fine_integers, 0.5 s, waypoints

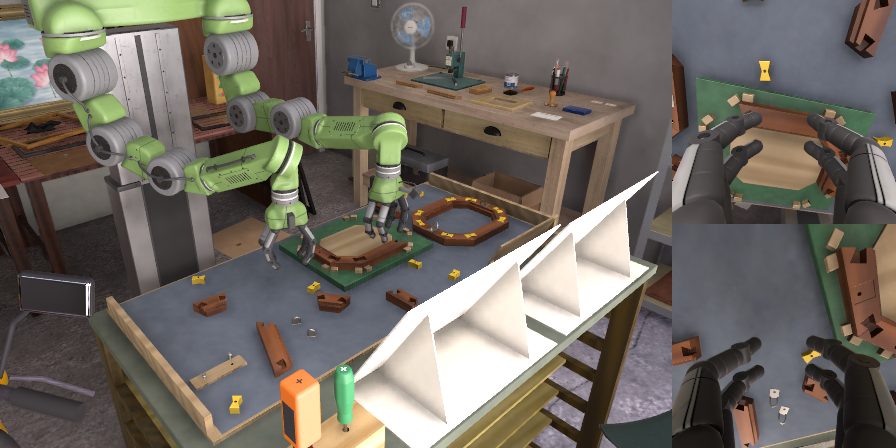R 541 43 970, 0 0 -100, 34 94 0, 50, tips 18 -33 147, 18 33 147, -18 33 147, -18 -32 146. L 612 291 985, 1 0 -100, 19 -98 1, 49, tips 18 33 146, 18 -32 146, -18 -33 146, -18 33 147. Base. Camera 1469 -564 1633, -69 56 -46, 64 77 -2
54056,4270,97039,-5352,-30939,69,4966,1842,-3256,14658,1842,3310,14682,-1842,3334,14671,-1842,-3230,14630,61239,29101,98502,31225,2955,94,4928,1843,3283,14647,1842,-3244,14632,-1842,-3315,14644,-1842,3271,14662,0,0,0

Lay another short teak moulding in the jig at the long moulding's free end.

54062,4314,97028,-5366,-30953,54,4976,1842,-3273,14660,1842,3300,14615,-1842,3387,14680,-1842,-3276,14631,61242,29148,98480,31224,2956,96,4928,1843,3296,14648,1842,-3302,14633,-1842,-3326,14649,-1842,3312,14662,249,5522,-2960
